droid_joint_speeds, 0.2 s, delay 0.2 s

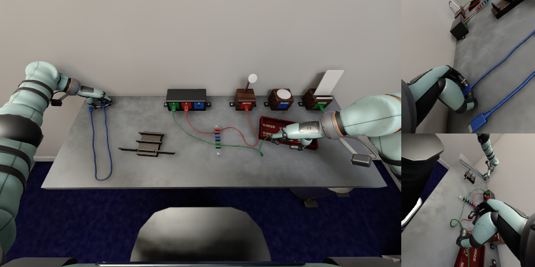R joints 13 59 4 134 -123 99 125, 350 -244 107, 0 0 -100, 34 94 0, 16, tips 14 19 91, 14 60 92, 5 37 62. L joints 62 48 -28 25 126 -100 -59, 589 414 -4, -6 -1 -100, -38 93 1, 3, tips 15 -28 88, 15 -51 90, 6 -37 60. Torso joints 209. Base. Head 0 50. Camera 153 -1 514, 51 0 -86, 0 -100 0

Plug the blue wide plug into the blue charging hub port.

[-0.01, 0.00, 0.01, 0.00, 0.00, 0.00, 0.00, 0.80, 0.000, 0.000, 0.000, 0.000, 0.000, 0.000, 0.000, 0.000, 0.000, -0.07, 0.14, 0.03, 0.34, 0.06, -0.09, 0.27, 1.00, 0.000, 0.000, 0.000, 0.003, 0.006, -0.006, 0.000, 0.000, -0.007, 0.001, 0.000, 0.000, 0.00, 0.00, 0.00]
